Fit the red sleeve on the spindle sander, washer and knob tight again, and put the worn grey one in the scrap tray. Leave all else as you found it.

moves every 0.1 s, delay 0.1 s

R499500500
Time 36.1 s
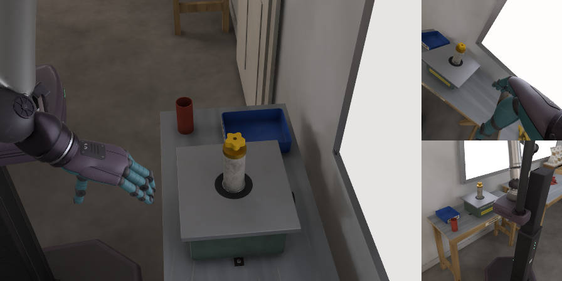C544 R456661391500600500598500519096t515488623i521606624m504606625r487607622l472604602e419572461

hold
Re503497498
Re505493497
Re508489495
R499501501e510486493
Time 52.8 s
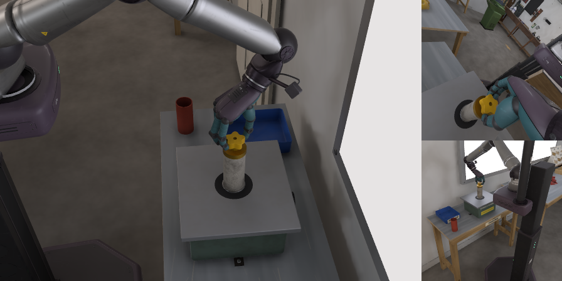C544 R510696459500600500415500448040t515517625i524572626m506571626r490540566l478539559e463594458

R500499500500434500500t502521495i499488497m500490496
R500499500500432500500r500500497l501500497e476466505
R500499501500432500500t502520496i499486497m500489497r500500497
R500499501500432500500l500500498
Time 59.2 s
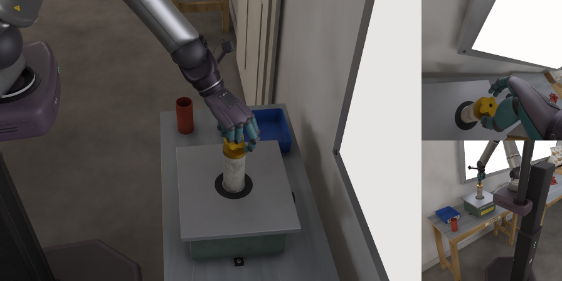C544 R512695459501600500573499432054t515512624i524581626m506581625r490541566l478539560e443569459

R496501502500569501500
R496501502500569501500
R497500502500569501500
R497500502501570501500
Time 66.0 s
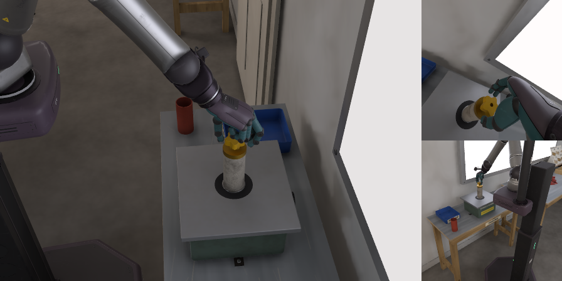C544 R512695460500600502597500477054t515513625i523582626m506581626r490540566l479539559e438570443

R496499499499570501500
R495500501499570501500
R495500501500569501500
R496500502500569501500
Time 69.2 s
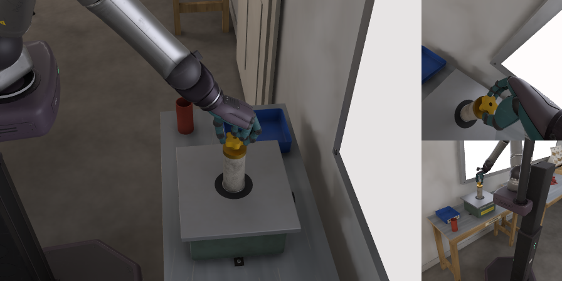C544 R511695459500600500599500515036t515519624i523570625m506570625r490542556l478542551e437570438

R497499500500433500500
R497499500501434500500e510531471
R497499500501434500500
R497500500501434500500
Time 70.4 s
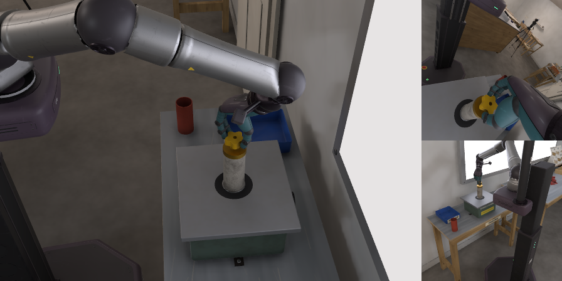C544 R511695460501600500424501565036t516520624i523571625m506570625r490542556l478542551e457601429

R499500499499479501500t501500500i500501500m500501500r500499500
R499500499499489500500t501497500i500502500m500502500r500499500
Rt500495500i500504500m500503500
Rt500492500i500508500m500509500r500499502l500499501
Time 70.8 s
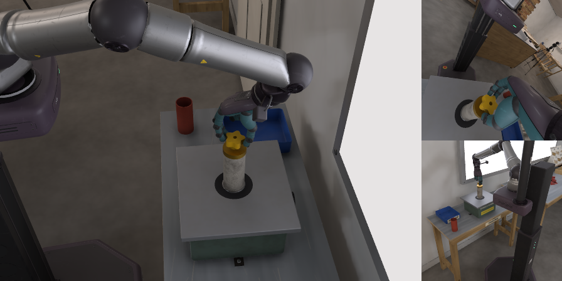C544 R511695460500600500410500544040t516518624i524574626m506573625r490541556l478542551e461604434

R499499501500500500500t499495500m500510500r500499504l500499503
Rt499498500i500504500m500507500l501497504
Rm500501500r500500506l501499505
Rt500501500m500498500
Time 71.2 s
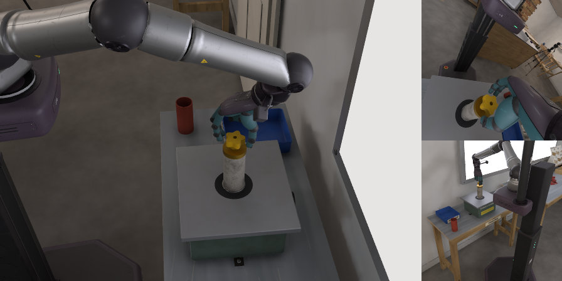C544 R511695459500600500410500543055t515512624i524581626m506583625r490540560l478540554e461604435

Rr500500504l500500503
R498500500500504500500
R498500500500511500500r500500502l500500502
R499499499500526500500
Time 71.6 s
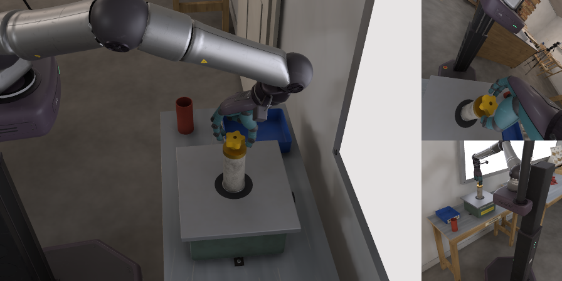C544 R511695460500600500411500545053t515513624i524581626m506581626r490540565l479539558e461604435

R499499499500544500500
R499499499500558500500
R498499500501565500500
R499498500501567499500
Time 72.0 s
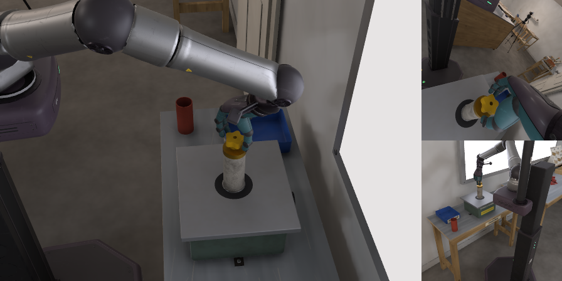C544 R511695459500600499435501576053t515513624i524581626m506581625r490540566l479539560e456600428

R499498500501568499500e462464482
R499499500501568499500
R498499500501569500500
R498499499500569500500
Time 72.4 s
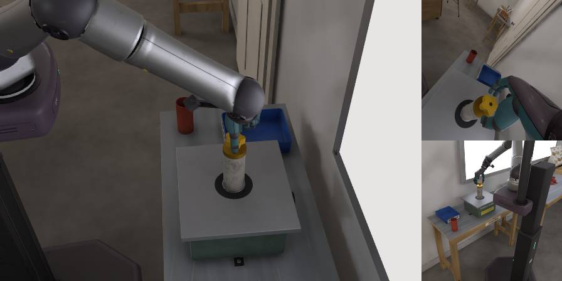C544 R511695460500600500507500600053t515513624i524581626m506581625r490540566l479539560e444589422

R498499499500569500500
R498499499500569499500
R498499499500568499500
R498499499499568499500
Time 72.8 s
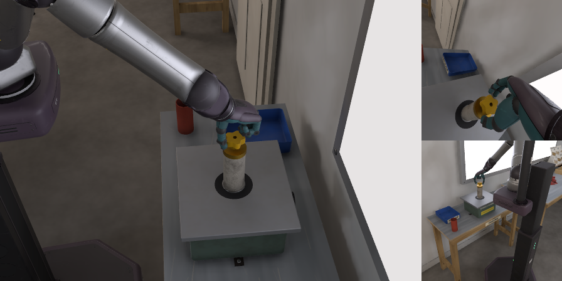C544 R511695460499600501582500557053t515513624i524581626m506581625r490540566l479539560e435578425

R498500499499568500500e512476560
R498499500499568500500
R498499499499568500500e519490564
R498498499498568500500
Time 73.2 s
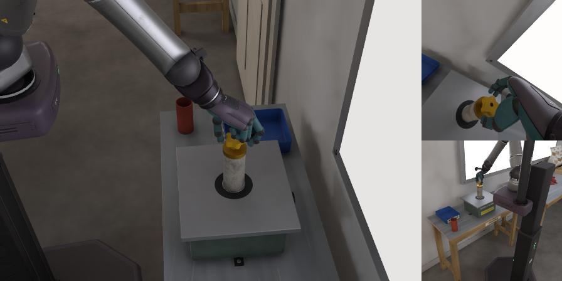C544 R511695460500600502599501483053t515513624i524581626m506581625r490540566l479539560e438570441

R497499499498569500500
R496500500499568501500
R495500501499568501500
R496500502500568502500
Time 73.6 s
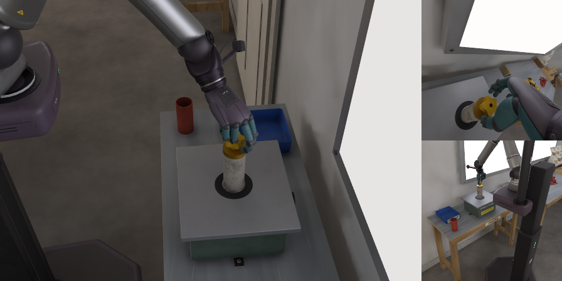C544 R512695459501600501557500418053t515513624i524581626m506581625r490540566l479539560e445571457

R497500502500568502500
R498500502500568501500
R498500502500568501500
R498500502500568501500
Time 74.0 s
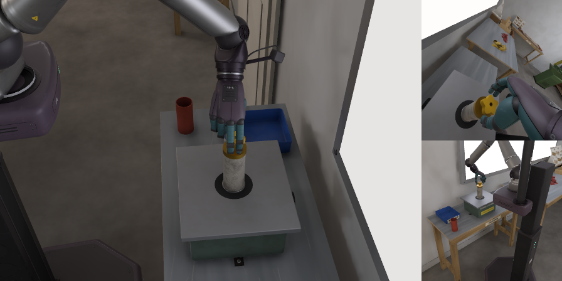C544 R511695459501600500482500402053t515513624i524581626m506581625r490540566l479539560e454579461

R498500501501568501500t500501500i500499500m500499500
R499500500501559501500t500505500i500495500m500495500
R499500500501546501500m500495500
R499500500500529501500t500504500i500495500m500495500e508518486
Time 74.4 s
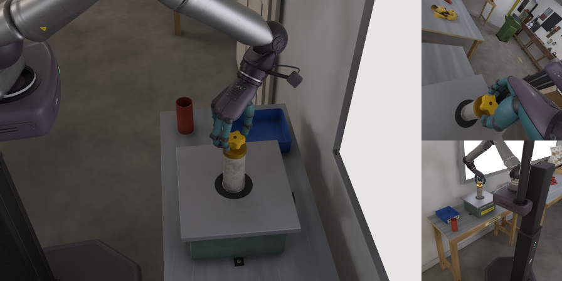C544 R511695459500600500421500439048t515515624i524578626m506578626r490540566l479539560e462590460

R499500500500514500500t500504500i500495500m500495500
R499499500500497500500i500494500m500495500e501504491
R499499500500482500500t500499500i500494500m500495500e498497499
R499499500500465500500t500504499i500498499m500498499
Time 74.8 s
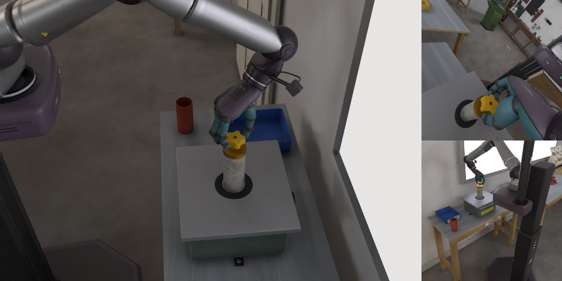C544 R511695460500600500413500451040t516518624i524573626m506573626r490540566l479539560e463594456

R500500500500449500500t500512498i499495499m500495498r500500497l500500498
R500499500500437500500t500520496i499492498m500492497l501500497
R499499500500431500500t500520496i499490498m500491497r500500497e477464509
R499499500500429500500t501520496i499489498m500490497r500500497l501501497
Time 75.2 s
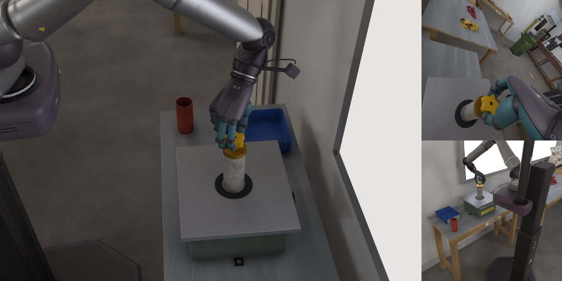C544 R511695459500600500454500411037t515520624i524572625m506572625r490540564l479539557e460588457

R499499500500429500500r500500497
R499499500500429500500r500500497l500500498
R499499500500430500500r500500497l500500498
R499499500500430499500
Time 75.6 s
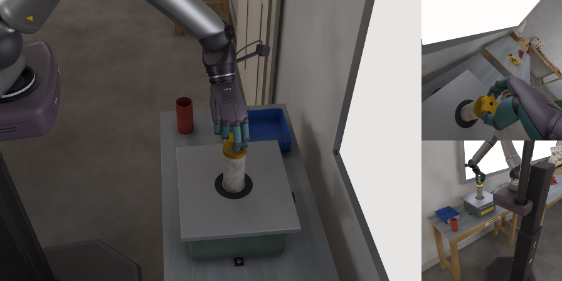C544 R511695459500600500534500406037t515520624i524571625m506571625r491540560l479540554e451577457

R499499501500430499500t502521495i499491498r500501497l500501498
R499499501500429499500
R498499501500429500500e477496456
R498499501500429500500r499501499l500501499
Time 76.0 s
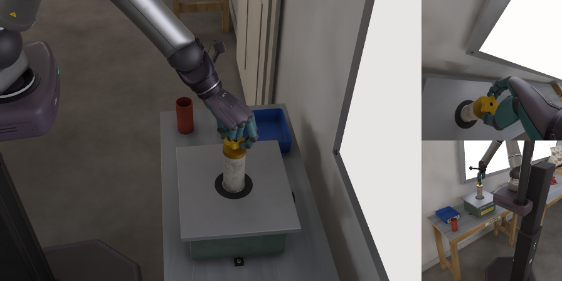C544 R511695459500600500592500461037t515519624i524571625m506571625r491541557l479541552e441569451

R498499500501429500500
R498499500501429500500
R498499500501429500500r500502499e495530447
R498499500500429499500
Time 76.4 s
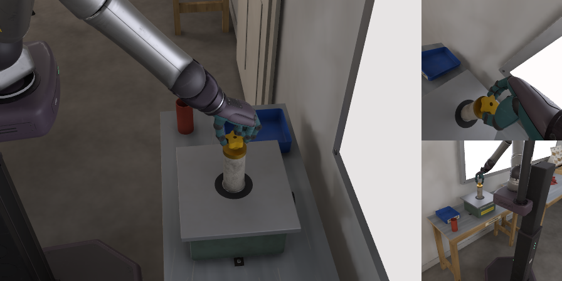C544 R511695460499600500591501541037t515519624i524571625m506571625r490542556l478542551e435573432

R498499500501429499500
R498499500501430500500
R498499500501430500500
R498499500500430500500
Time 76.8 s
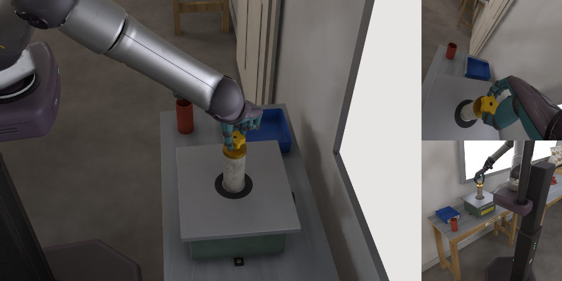C544 R511695460500600500532500595037t516519624i524571625m506571625r490543556l478542551e438584421

R498498500500429501500e541538516
R499498500500429501500
R499497500500429501500
R499497500500437501500
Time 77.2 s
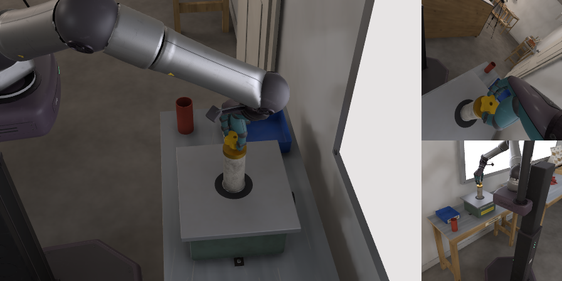C544 R511695459501600500453500588037t516520624i524571625m506571625r490543556l478542551e451596423

R499496501499448501500
R499497501499465501500
hold
hold
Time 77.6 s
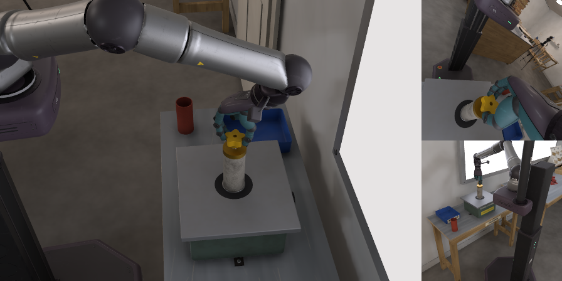C544 R511694459500600500413500549037t516520624i524571625m506572625r490543556l478542551e459603432

R499500501500498500500
hold
hold
R499493500
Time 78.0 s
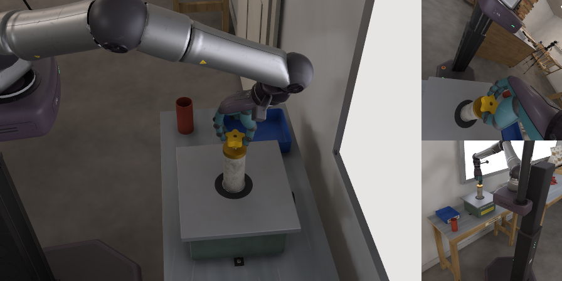C544 R511694459500600500411500546037t516520624i524571625m506572625r490543556l478542551e460603434

R498486499500501500500
R493481493500506500500t500520496
R488482484500511500500
R481493473500517500500
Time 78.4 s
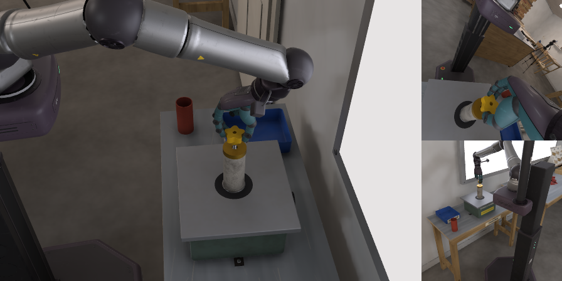C544 R511691459500600500412500547037t515520624i524571625m506572625r490543556l478542551e459601433

R476507465500521500500
R473521463500524500500
R474531464500524500500
R477538468500524500500
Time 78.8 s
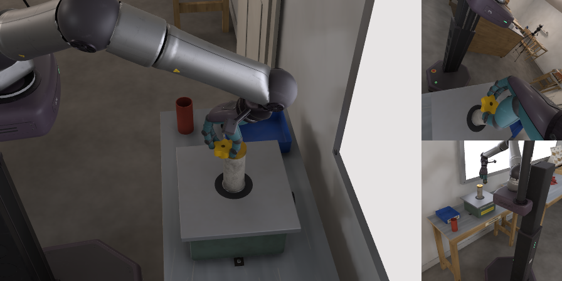C544 R503693447500600500427500568037t515520624i524571625m506572625r490543556l478542551e451597424

R480543472500524500500
R484546477500525500500
R486549482500525499500
R489551486500524499500
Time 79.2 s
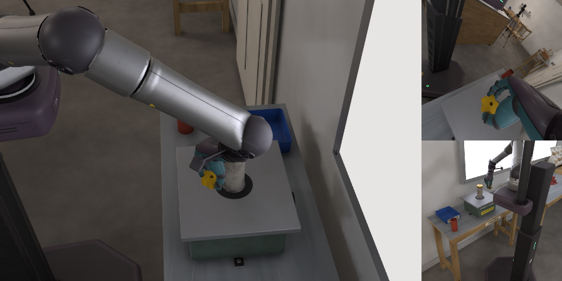C544 R497707438500600500449500586037t515520624i524571625m506572625r490543556l478542551e446600415

R492550491500523499500
R495542495500518500500
R497533497500513500500
R499523500t502520495
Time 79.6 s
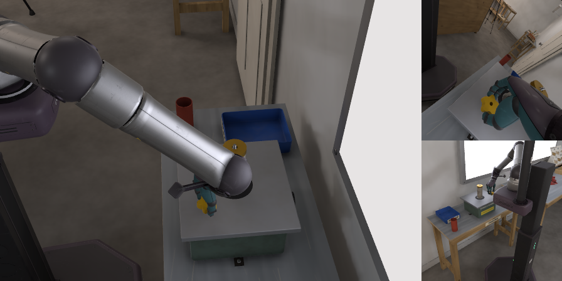C544 R494723435500600500471500596037t515520624i524571625m506572625r490543556l478542551e444609408

R499517500499503499500t502516497i499492498m500493498
Rt500505499i500497499m500497499
Rt500499500i500501500m500501500
Rt500497500i500503500m500503500
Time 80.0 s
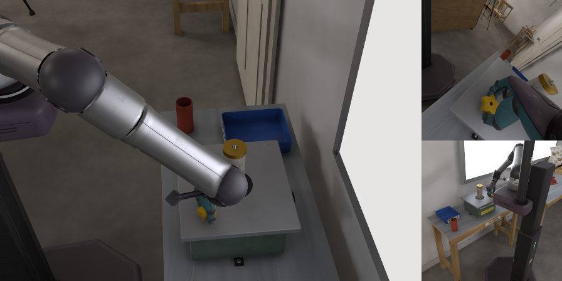C544 R494729435500600500475500597038t515519624i524572625m506572625r490543556l478542551e444613407

R499500500500500500500t500495500i500505500m500505500
Rt500490500i500512500m500511500r500498503l501498502
Rt500493500i499509500m500509500r500496505l501497503
Rt500497500m500505500r500499505l500498505
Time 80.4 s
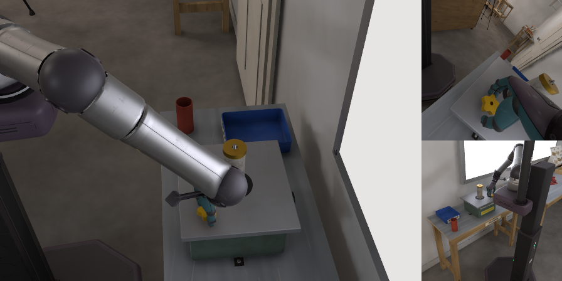C544 R494729434500600500475500597055t515511624i524581625m506581625r490542558l479540552e444613407

Rr500500503
R499495501r500500502l500499503
R499489501i500499500r500500502l501500502
R499479501500503500500t500495500i500505500m500505500r500500502
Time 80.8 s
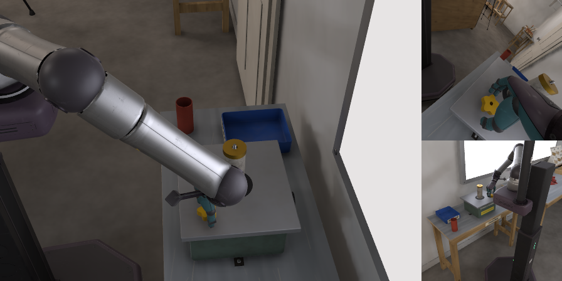C544 R494729434500600500475500597059t515510624i523584625m506583625r490541562l478539557e444613407

R499468501500507500500r500500502l500500502
R499460502500513500500r500500502
R500454504500518500500r500500502l500500501
R502453506500521500500
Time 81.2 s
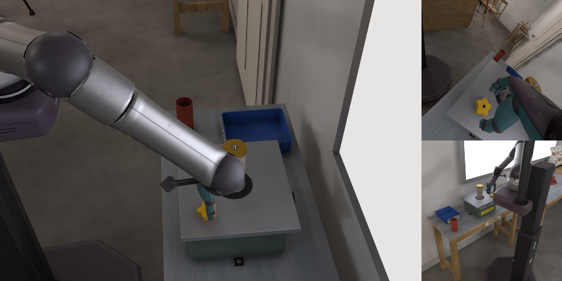C544 R495718435500600500485500599068t515505624i523588625m506588625r490541565l478538559e441606407

R504452509500523500500
R507454513500523500500
R510456517500523500500
R513461523501523500500
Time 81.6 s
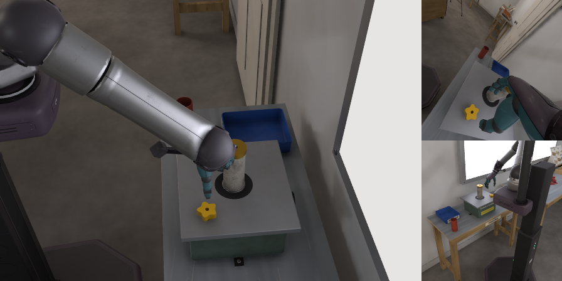C544 R497702438500600499511501599068t515505624i523588625m506588625r490541566l479539559e433592409

R517467528501523499500
R521476534500523499500
R523486537500523499500
R524497538500522500500
